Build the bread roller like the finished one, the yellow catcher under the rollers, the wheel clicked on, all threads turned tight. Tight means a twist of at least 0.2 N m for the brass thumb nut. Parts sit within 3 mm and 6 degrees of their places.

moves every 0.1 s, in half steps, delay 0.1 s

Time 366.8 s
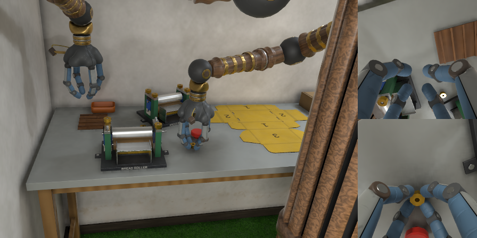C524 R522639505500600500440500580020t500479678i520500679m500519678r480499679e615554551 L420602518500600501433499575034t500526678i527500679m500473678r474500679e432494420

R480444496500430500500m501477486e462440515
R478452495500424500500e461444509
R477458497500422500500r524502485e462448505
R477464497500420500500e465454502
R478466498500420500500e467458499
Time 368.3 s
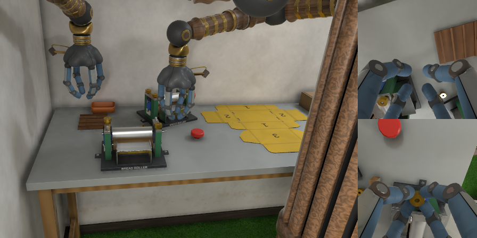C524 R502610503501600500473501404019t500480678i519500678m499519678r481499678e592519551 L420602518500600501433499575034t500526678i527500679m500473678r474500679e432494420

R477476497499420502500e479482488
R477480497499420502500e476484485
R478484498502420501500e479488485
R480490496502420501500e477492484
R478492495500420500500e474490481
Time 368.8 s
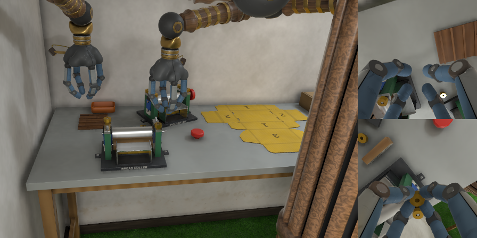C524 R495605502500600500548500412019t500480678i519500678m500519678r481499678e586515548 L420602518500600501433499575034t500526678i527500679m500473678r474500679e432494420

R478496495500420500500e477498481
R478496498502422501500e477498481
R480498496499428502500e478498482
R483498496499436502500
R488498498502452501500
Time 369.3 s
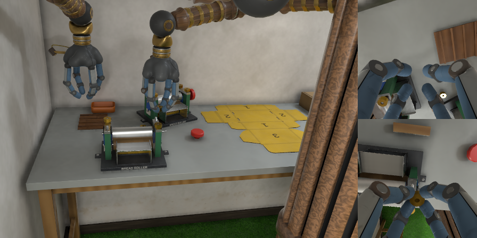C524 R488604502501600500594499466019t500480678i519500678m500519678r481499678e581513544 L420602518500600501433499575034t500526678i527500679m500473678r474500679e432494420

R494500498502468501500
R498498499499484502500
R501498498
hold
hold
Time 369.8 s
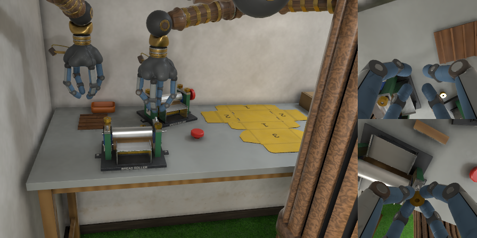C524 R487605501500600500599500486019t500480678i519500678m500519678r481499678e581514544 L420602518500600501433499575034t500526678i527500679m500473678r474500679e432494420

R504510498
R504520498503500500500
R504522498
R503516500
R503512500e497506495
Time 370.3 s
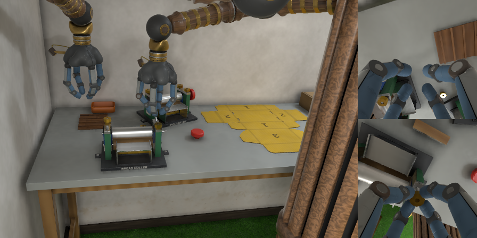C524 R487609501500600501599500486019t500480678i519500678m500519678r481499678e580516543 L420602518500600501433499575034t500526678i527500679m500473678r474500679e432494420

R504508498e492500494
R504504498e498506496
R503504500e497508495
R503510500e495508493
R504516498
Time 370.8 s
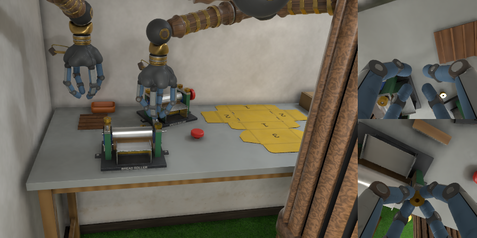C524 R487611501500600501599500486019t500480678i519500678m500519678r481499678e580517542 L420602518500600501433499575034t500526678i527500679m500473678r474500679e432494420

hold
R503502500
hold
R503500500
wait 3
R503502500500506500500
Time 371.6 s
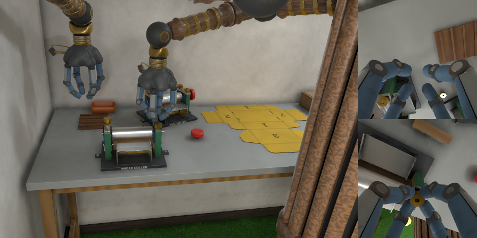C524 R487613501500600501599500486019t500480678i519499678m500519678r481499678e580518542 L420602518500600501433499575034t500526678i527500679m500473678r474500679e432494420

R503502500500516500500
R503500500500546500500
R503502500500576500500e497510495
R503502500500592500500e504544493
R503502500500598500500e508562491
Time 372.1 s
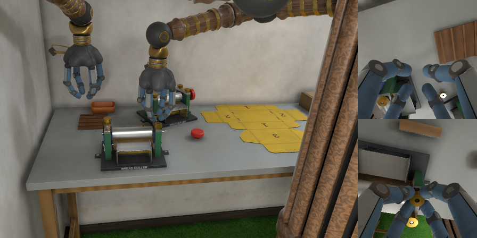C524 R487613501500600501580500440019t500480678i520499678m500519678r481500678e581522542 L420602518500600501433499575034t500526678i527500679m500473678r474500679e432494420

R503502500502600501500
R503502500502598501500
R503502500500598500500e501518493
R504502501500598500500
R504502501500598500500
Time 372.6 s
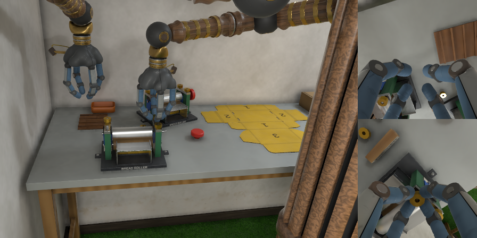C524 R487613501500600500508500400019t500480678i519499678m501519678r481500678e583530541 L420601518500600501433499575034t500526678i527500679m500473678r474500679e432494420

R504502501500598500500e501520493
R506502499502598501500
R504502498502598501500e498520490
R504502498500598500500i476500486m501478487
R506502499500598500500e498520490
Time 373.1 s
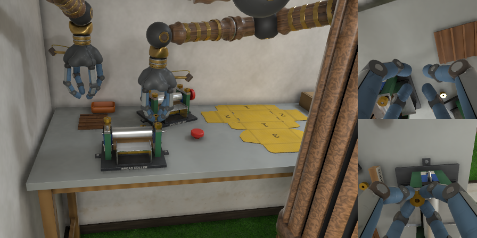C524 R487613501500600501426500433019t500480678i519499678m500519678r481500678e584535540 L420602518500600501433499575034t500526678i527500679m500473678r474500679e432494420

R506502499500598500500
R504502498500598500500e499520489
R504502498500598500500
R504502498500598500500
R504502498500598500500e499524486
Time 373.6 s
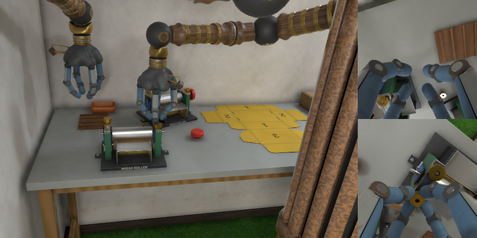C524 R487613501500600500402500519019t500480678i519500678m500519678r481500678e585541538 L420602518500600501433499575034t500526678i527500679m500473678r474500679e432494420

R504502498500598500500
R504502498500598500500e499524486
R504502498502598501500
R504502498502598501500e498524483
R504502498500598500500
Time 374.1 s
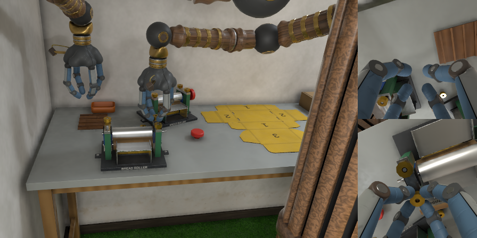C524 R487613501500600501456499590019t500480678i519500678m500519678r481500678e586548535 L420602518500600501433499575034t500526678i527500679m500473678r474500679e432494420

R504502498500598500500
R504502498500598500500e497526482
R504502498500598500500t500515491i475500485r523500486
R504502498500600500500e497524479
R503502500502602501500
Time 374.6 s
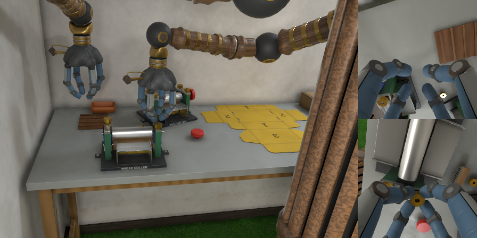C524 R487613501500600500546500589019t500480678i519500678m500519678r481500678e587555531 L420602518500600501433499575034t500526678i527500679m500473678r474500679e432494420

R504502498502576501500
R504502498500534500500
hold
hold
R503498500
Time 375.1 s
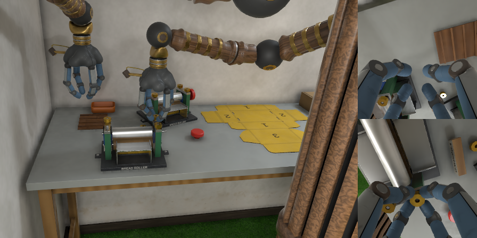C524 R487613501500600500579500561019t500480678i519500678m500519678r481499678e587559528 L420602518500600501433499575034t500526678i527500679m500473678r474500679e432494420

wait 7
R503500500t500514492i478500487m501480488r521501488
R503502500t500506497i490500495m500491495r510500495
R503502500500496500500t500499500i500500501m500500501r500500501
R504502498500484500500t500499500i501500500m500501500r499500500
R504502498500452500500t500499500i502500500m501501500r499500500
R501502498500418500500t500498499i502500499m501502499r498500499e493474515
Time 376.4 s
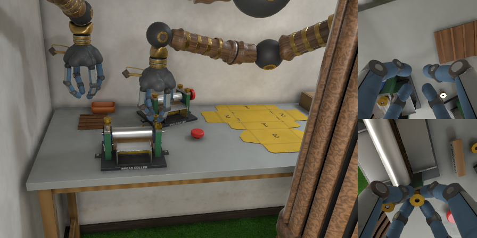C524 R487613501500600500572500569023t500478678i521500679m500521679r479499679e587558529 L420602518500600501433499575034t500526678i527500679m500473678r474500679e432494420

R503500500500404500500t500497499i503499499m501504499r496501499
R503498500500402500500t500497499i503499499e492468516
R504498498500402500500t500498500i502500500
R504496498500402500500t500500501i502500501m500502501r498500501e491468514
R503498497500402500500t500500502m500502501
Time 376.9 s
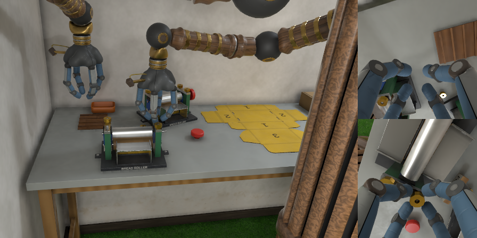C524 R487614501500600501490499599030t500475677i525500678m501524678r475500678e586550534 L420602518500600501433499575034t500526678i527500679m500473678r474500679e432494420

R501496498500404500500t500499501i502500500
R503498500498404499500r499500500e490472510
R503498500498402499500
R503498500500402500500e491472508
R503498500500402500500
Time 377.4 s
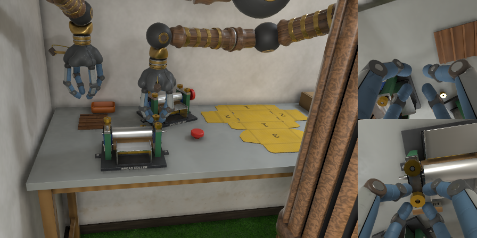C524 R487614501500600501410500543033t500474679i527500679m501526679r474500679e585543538 L420602518500600501433499575034t500526678i527500679m500473678r474500679e432494420

R503498500500402500500
R503498497498404499500e490474502
R503498497500404500500
R503496500500402500500
R504498498501402498500e489476501
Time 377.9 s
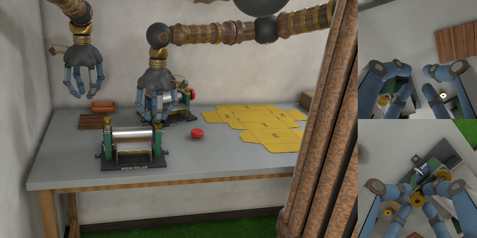C524 R487614501500600500408500461033t500474679i527500678m501526679r473500679e584537540 L420602518500600501433499575034t500526678i527500679m500473678r474500679e432494420

R501498498500404500500
R501498498500406500500
R503498500500408500500e490472502
R503496500500408500500e487464503
R504496498500406500500
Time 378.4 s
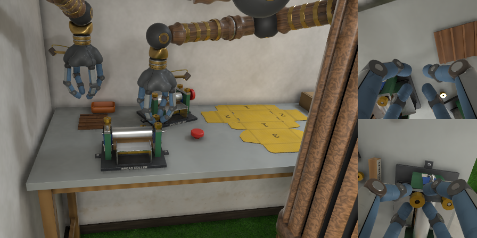C524 R487614502500600501474501404033t500474679i527500678m501526679r473500679e582529541 L420602518500600501433499575034t500526678i527500679m500473678r474500679e432494420

R504498498500406500500e491486498
R503498500500408500500
R503498500500408500500e488486495
R504500498500406500500
R503498500500406500500
